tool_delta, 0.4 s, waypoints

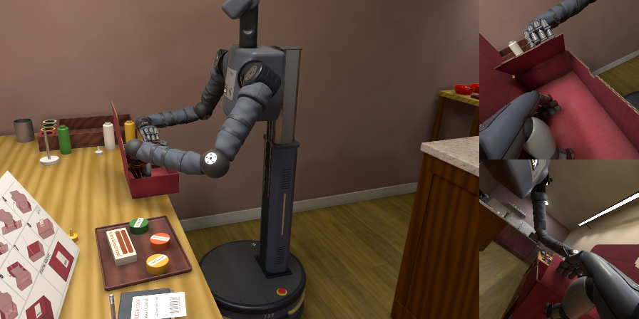R -349 605 1635, 29 64 -71, 24 -76 -60, 58, tips 15 10 125, 21 83 126, 4 83 125, -12 86 122, -28 90 109. L -342 681 1451, 20 97 12, 39 4 -92, 70, tips 14 -4 124, 21 -90 126, 5 -89 125, -12 -91 121, -28 -93 108. Base. Camera 1480, 1 37 93, 100 -2 0

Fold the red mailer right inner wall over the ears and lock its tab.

R499494537533501500497t500502500i500497499m500499500r500496499l500494501 L500503511502502500501t502500500i500501500m500499500r500500500l500500500 B500500500
